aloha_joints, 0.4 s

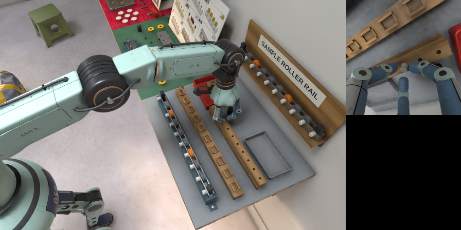R joints -3 66 32 -10 75 -23, 686 -9 74, 0 -16 -99, 88 47 -8, 21, tips 0 -19 147, 17 9 146, -16 9 147. Torso joints 272. Base. Camera 363 -402 778, 19 55 -81, 92 -39 -5
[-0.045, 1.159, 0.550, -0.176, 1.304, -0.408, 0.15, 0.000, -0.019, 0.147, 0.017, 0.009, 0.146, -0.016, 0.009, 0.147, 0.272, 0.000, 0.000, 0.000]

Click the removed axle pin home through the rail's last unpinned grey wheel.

[-0.045, 1.181, 0.548, -0.177, 1.283, -0.404, 0.15, 0.000, -0.019, 0.147, 0.016, 0.010, 0.146, -0.016, 0.008, 0.147, 0.272, 0.000, 0.000, 0.000]
